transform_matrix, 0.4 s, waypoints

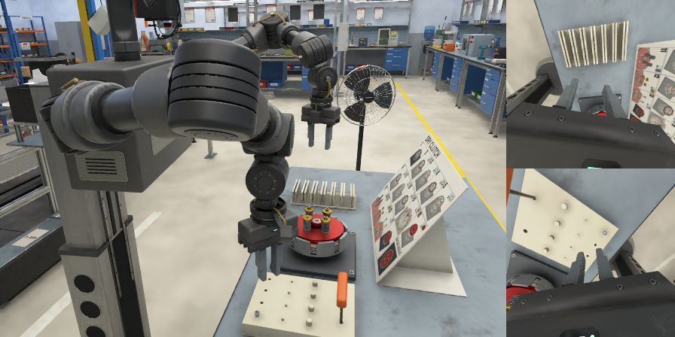R 418 -251 115, 0 0 -100, -77 -64 0, 22. L 520 276 222, 0 0 -100, 90 -43 0, 46. Base. Camera 493 -869 575, -15 92 -36, 99 15 -2
right matrix: 0.637 -0.771 -0.002 0.418 -0.771 -0.637 0.000 -0.251 -0.001 0.001 -1.000 0.115; gripper: 0.022
left matrix: 0.430 0.903 -0.001 0.520 0.903 -0.430 0.000 0.276 0.000 -0.001 -1.000 0.222; gripper: 0.046
base: 0.000 0.000 0.000

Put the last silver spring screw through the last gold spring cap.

right matrix: 0.887 -0.462 0.000 0.399 -0.462 -0.887 -0.004 -0.286 0.002 0.003 -1.000 0.090
left matrix: 0.430 0.903 0.000 0.520 0.903 -0.430 0.001 0.277 0.000 -0.001 -1.000 0.223
